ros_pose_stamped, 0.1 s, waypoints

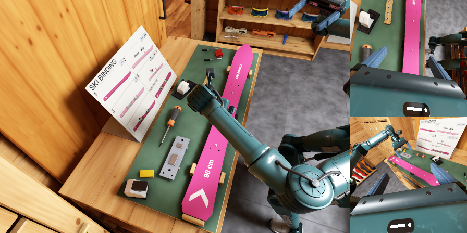R 354 -98 354, 50 78 -38, 83 -56 -4, 110. L 526 226 170, 1 -64 -77, -100 -1 0, 110. Base. Camera 364 725 745, 35 -53 -77, -87 -48 -7
right_pose: {position: {x: 0.3541, y: -0.0975, z: 0.3544}, orientation: {x: -0.736, y: -0.381, z: -0.486, w: 0.276}}
right_gripper: {position: 0.1100}
left_pose: {position: {x: 0.5255, y: 0.2264, z: 0.1699}, orientation: {x: 0.668, y: -0.661, z: 0.244, w: 0.239}}
left_gripper: {position: 0.1100}
base: {forward: 0.0000, left: 0.0000, turn_left: 0.000}

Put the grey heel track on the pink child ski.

right_pose: {position: {x: 0.3549, y: -0.0960, z: 0.3542}, orientation: {x: -0.737, y: -0.381, z: -0.485, w: 0.276}}
left_pose: {position: {x: 0.5257, y: 0.2275, z: 0.1693}, orientation: {x: 0.667, y: -0.661, z: 0.245, w: 0.240}}
base: {forward: 0.0249, left: 0.0316, turn_left: 0.031}
